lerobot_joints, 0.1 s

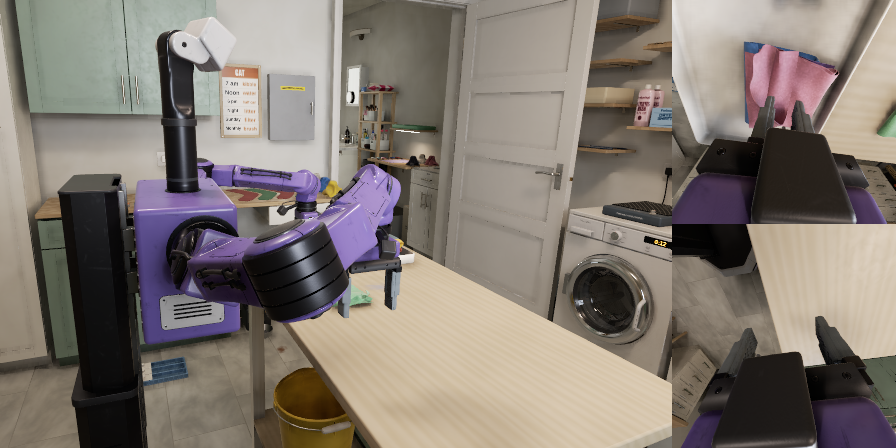R joints 158 75 43 136 -29 -114 0, 341 -264 1012, 0 0 -100, 100 4 0, 85. L joints 139 81 38 107 -53 -102 57, 451 425 912, 1 0 -100, 4 -100 0, 27. Torso joints 697. Base. Camera -8 -959 1357, 37 90 -24, 93 -37 2
{"right_j1.pos": 157.6, "right_j2.pos": 74.7, "right_j3.pos": 42.5, "right_j4.pos": 135.8, "right_j5.pos": -28.7, "right_j6.pos": -113.8, "right_j7.pos": 0.2, "right_grip.pos": 91, "left_j1.pos": 139.3, "left_j2.pos": 80.6, "left_j3.pos": 38.0, "left_j4.pos": 107.3, "left_j5.pos": -52.7, "left_j6.pos": -101.8, "left_j7.pos": 56.8, "left_grip.pos": 29, "t1.pos": 696.6, "forward.pos": 0.0, "left.pos": 0.0, "turn_left.pos": 0.0}

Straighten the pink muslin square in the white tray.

{"right_j1.pos": 157.6, "right_j2.pos": 74.7, "right_j3.pos": 42.5, "right_j4.pos": 135.8, "right_j5.pos": -28.7, "right_j6.pos": -113.8, "right_j7.pos": 0.2, "right_grip.pos": 91, "left_j1.pos": 142.7, "left_j2.pos": 86.0, "left_j3.pos": 38.7, "left_j4.pos": 111.3, "left_j5.pos": -51.6, "left_j6.pos": -109.7, "left_j7.pos": 52.3, "left_grip.pos": 35, "t1.pos": 696.6, "forward.pos": 0.0, "left.pos": -0.1, "turn_left.pos": 0.0}
